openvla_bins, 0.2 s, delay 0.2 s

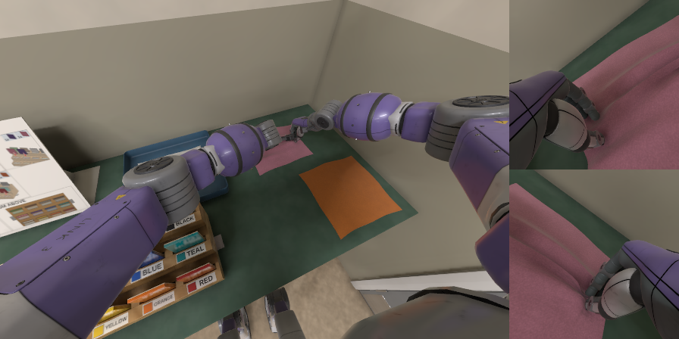R 178 -128 733, 0 58 81, -37 -76 54, 2, tips 16 47 123, 21 62 125, 4 66 125, -13 57 121. L 8 -66 689, -1 58 82, 37 76 -53, 25, tips 14 -42 125, 21 -75 125, 4 -89 125, -12 -47 122. Base. Head -15 55. Camera 541, 0 -58 -82

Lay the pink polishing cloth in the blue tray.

128 128 128 128 128 128 0 128 128 128 128 128 128 128 128 128 128 128 128 128 128 128 128 128 128 11 129 118 123 128 135 127 128 132 128 128 114 127 128 128 128 128 128
